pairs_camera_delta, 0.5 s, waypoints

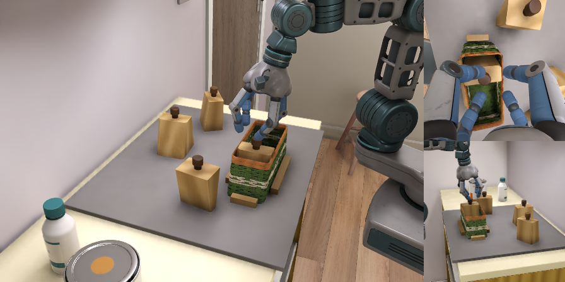R 97 -34 937, -26 86 45, -37 -52 77, 48, tips 0 -34 158, 33 0 158, 0 34 158, -35 0 157. Camera 617, 1 -86 -50

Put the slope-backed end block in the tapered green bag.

position x=-126 y=-77 z=+77 rotation rx=+6.3 ry=-3.1 rz=-0.2 grip=+1 thumb thumb_x=+0 thumb_y=+0 thumb_z=+0 index index_x=+0 index_y=+0 index_z=+0 middle middle_x=+0 middle_y=+0 middle_z=+0 ring ring_x=+0 ring_y=+0 ring_z=+0
